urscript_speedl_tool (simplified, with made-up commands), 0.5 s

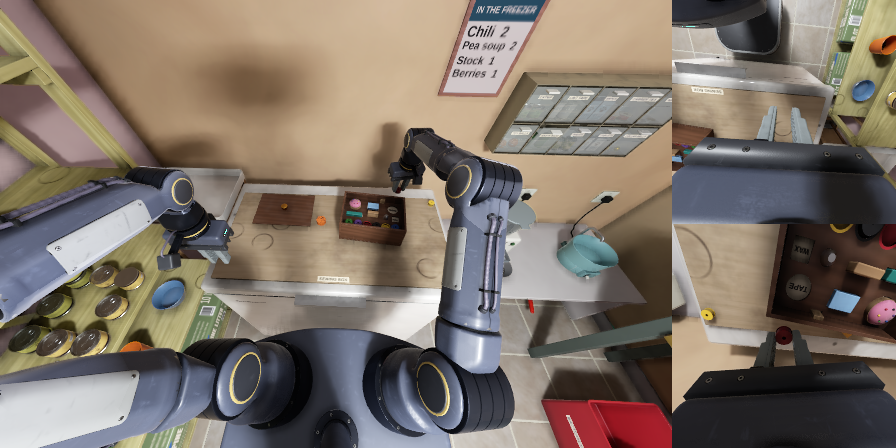R 238 598 620, -2 99 14, -99 0 -17, 23. L -276 474 256, 0 100 0, -100 0 4, 20. Base. Head 2 53. Camera 737, 0 80 60, 100 0 0

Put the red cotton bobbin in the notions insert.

right: speedl(in_tool([0.058, 0.085, -0.013, -0.09, -0.01, -0.73]), a=5)
right: rq_move(208)
left: speedl(in_tool([0.000, 0.000, 0.000, 0.00, 0.00, 0.00]), a=5)
left: rq_move(208)
set_base([0.000, 0.000, 0.000])
set_head([0.00, 0.00])
